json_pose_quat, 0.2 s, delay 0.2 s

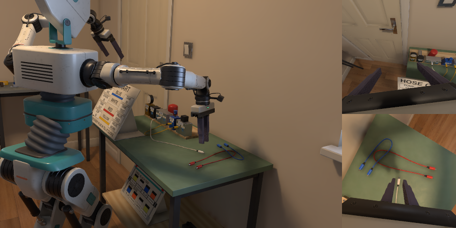R 311 -594 69, -3 -12 -99, -97 24 0, 27. L 574 75 382, 58 -18 -79, -30 -95 0, 128. Base. Camera -953 -974 551, 88 38 -27, 41 -91 5
{"right": {"position": [0.311, -0.594, 0.069], "rotation": [0.047, 0.617, -0.785, 0.038], "gripper": 0.027}, "left": {"position": [0.574, 0.075, 0.382], "rotation": [0.048, 0.936, -0.144, 0.317], "gripper": 0.128}, "base": [0.000, 0.000, 0.000]}

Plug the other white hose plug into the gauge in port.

{"right": {"position": [0.314, -0.581, 0.032], "rotation": [0.055, 0.615, -0.786, 0.042]}}
